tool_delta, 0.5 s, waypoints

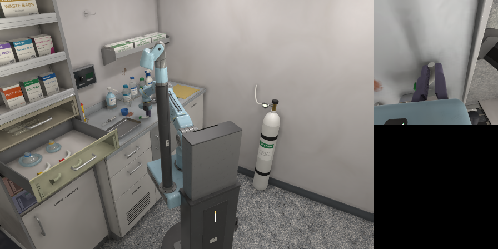R -299 929 1760, 6 100 -4, 86 -7 -50, 12. Base. Camera 1840, 0 50 87, 100 1 0

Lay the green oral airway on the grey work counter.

R500499517500500500488 B500500500
